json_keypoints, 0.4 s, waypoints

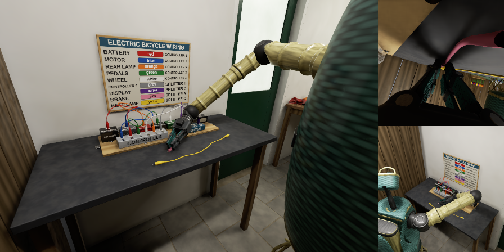R 671 -150 31, -17 88 -44, -98 -19 -1, 12. Base. Camera 194 379 408, 54 -75 -37, -80 -59 3
{"arm": {"points": [691.5, -255.6, 83.1, 686.4, -146.5, 30.8, 655.5, -152.7, 30.6]}, "base": [0.0, 0.0, 0.000]}

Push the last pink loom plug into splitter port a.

{"arm": {"points": [691.3, -261.6, 155.1, 678.8, -164.4, 85.1, 659.8, -170.3, 83.2]}}
